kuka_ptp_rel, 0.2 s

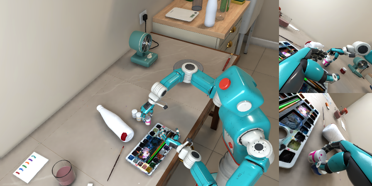R joints 112 68 -97 103 84 -56 18, 420 -214 57, 0 0 -100, 94 34 0, 25, tips 10 13 82, 15 48 83, 4 47 83, -7 27 38, -14 27 35. L joints 76 37 -89 118 129 20 26, 344 -85 99, -18 -98 8, -98 17 -7, 52, tips 10 0 82, 14 -62 82, 2 -62 82, -9 -63 80, -18 -63 71. Torso joints 180. Camera 547 554 966, -9 -72 -69, -98 19 -7

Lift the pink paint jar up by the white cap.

R: PTP_REL {A1 4.15, A2 -1.44, A3 3.07, A4 0.04, A5 2.76, A6 -6.40, A7 1.00}
R: GRIP(10.4)
R: SET_thumb({thumb_x -0.1, thumb_y 3.2, thumb_z 0.0})
R: SET_index({index_x 0.2, index_y 1.0, index_z 0.5})
R: SET_middle({middle_x 0.3, middle_y -1.1, middle_z 0.8})
R: SET_ring({ring_x -0.5, ring_y -0.5, ring_z 1.0})
R: SET_little({little_x -0.1, little_y -0.5, little_z 1.1})
L: GRIP(51.8)
